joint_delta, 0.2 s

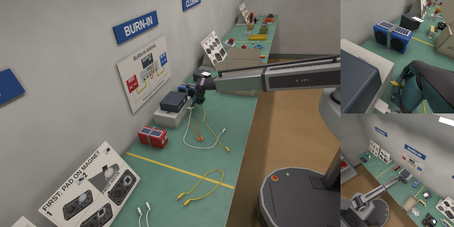R joints 17 77 225 -22 -57 101, 785 -266 33, 41 21 -89, -15 -94 -30, 0, tips 17 37 104, 19 57 104, 7 33 70, -8 29 64, -17 31 56. Torso joints 702. Base. Camera 553 820 785, 29 -76 -58, -96 -25 -15

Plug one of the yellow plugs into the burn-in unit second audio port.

R500501504499498503500t502508496i502491495m500500500r500501499l500500501 B500500500
